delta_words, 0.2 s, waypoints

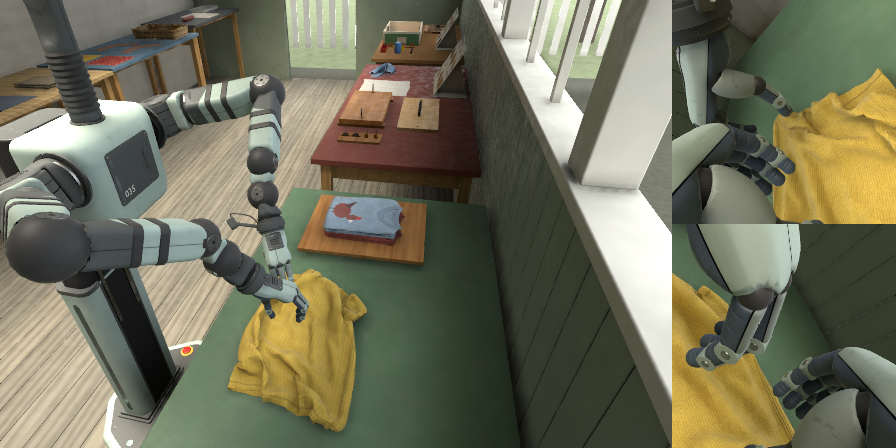R -121 664 616, 3 100 0, 99 -3 11, 43, tips 13 12 104, 18 67 105, 3 67 105, -11 67 102. L -146 658 710, 7 100 -2, -30 4 95, 41, tips 13 -12 104, 17 -66 105, 3 -66 105, -11 -67 102. Base. Camera 1610, -1 58 82, 100 2 0

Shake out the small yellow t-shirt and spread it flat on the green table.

R left 17 down 3 away 81 cw 6 tipleft 1t500500500i500500500m500500500r500501500 L right 55 up 1 away 52 tipaway 2 cw 12 tipright 2 open 1t500500500i500500500m500500501r501500500 B500500500
